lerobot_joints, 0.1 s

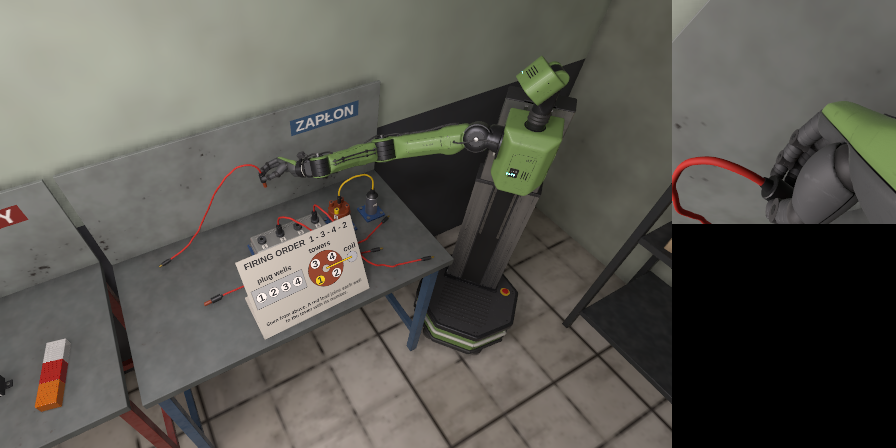R joints 26 69 60 -63 147, 438 -850 301, 67 -66 -34, -73 -68 -12, 16, tips 14 31 124, 23 62 125, 6 63 125, -10 43 55. Torso joints 713. Base. Camera 1409 -132 1348, -61 -27 -75, -40 92 -1
{"j1.pos": 25.5, "j2.pos": 69.4, "j3.pos": 59.5, "j4.pos": -63.0, "j5.pos": 147.3, "grip.pos": 17, "thumb_x.pos": 14.4, "thumb_y.pos": 31.3, "thumb_z.pos": 124.0, "index_x.pos": 22.8, "index_y.pos": 61.6, "index_z.pos": 124.8, "middle_x.pos": 6.5, "middle_y.pos": 63.1, "middle_z.pos": 124.5, "ring_x.pos": -9.9, "ring_y.pos": 43.2, "ring_z.pos": 55.5, "t1.pos": 713.3, "forward.pos": 0.0, "left.pos": 0.0, "turn_left.pos": 0.0}

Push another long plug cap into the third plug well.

{"j1.pos": 17.8, "j2.pos": 71.3, "j3.pos": 58.8, "j4.pos": -51.1, "j5.pos": 151.7, "grip.pos": 1, "thumb_x.pos": 16.3, "thumb_y.pos": 52.1, "thumb_z.pos": 117.0, "index_x.pos": 21.6, "index_y.pos": 51.4, "index_z.pos": 121.5, "middle_x.pos": 6.2, "middle_y.pos": 53.8, "middle_z.pos": 121.3, "ring_x.pos": -9.9, "ring_y.pos": 43.2, "ring_z.pos": 55.4, "t1.pos": 713.3, "forward.pos": 0.0, "left.pos": 0.0, "turn_left.pos": 0.0}
